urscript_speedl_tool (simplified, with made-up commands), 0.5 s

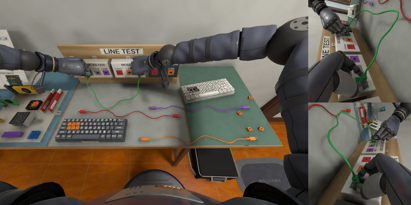R -73 412 489, -13 78 62, -99 -3 -16, 0, tips 19 37 123, 16 59 126, 7 45 63, -10 43 56, -22 42 51. L -335 411 479, 3 78 63, -100 4 1, 3, tips 18 -35 124, 16 -61 126, 7 -45 63, -10 -43 56, -22 -42 51. Base. Head 0 54. Camera 535, 0 81 59, 100 0 0

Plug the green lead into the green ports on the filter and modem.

right: speedl(in_tool([0.001, 0.001, 0.000, 0.00, 0.00, 0.00]), a=5)
right: rq_move(255)
right: set_thumb([0.000, 0.000, 0.000])
right: set_index([0.000, 0.000, 0.000])
right: set_middle([0.000, 0.000, 0.000])
right: set_ring([0.000, 0.000, 0.000])
right: set_little([0.000, 0.000, 0.000])
left: speedl(in_tool([0.043, -0.004, -0.021, -0.05, -0.04, 0.02]), a=5)
left: rq_move(225)
left: set_thumb([-0.006, 0.011, 0.001])
left: set_index([0.000, -0.009, -0.001])
left: set_middle([0.000, 0.002, 0.011])
left: set_ring([0.001, 0.005, 0.014])
left: set_little([0.001, 0.005, 0.013])
set_base([0.000, 0.000, 0.002])
set_head([0.00, 0.00])
